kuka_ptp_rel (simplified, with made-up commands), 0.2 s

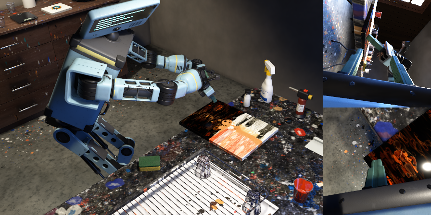R joints 103 -10 -96 54 -126 59 53, 621 142 772, 47 19 -86, 39 -92 1, 0. L joints 59 35 -19 54 -49 81 -10, 583 294 801, 28 -96 -1, 0 -1 100, 60. Torso joints 376. Camera 497 -1456 1830, -9 82 -57, 100 7 -5

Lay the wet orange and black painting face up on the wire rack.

R: PTP_REL {A1 2.11, A2 1.76, A3 0.98, A4 4.31, A5 0.63, A6 2.62, A7 1.23}
R: GRIP(1.1)
L: PTP_REL {A1 -0.12, A2 -0.56, A3 -0.27, A4 0.36, A5 -0.28, A6 -0.76, A7 -0.09}
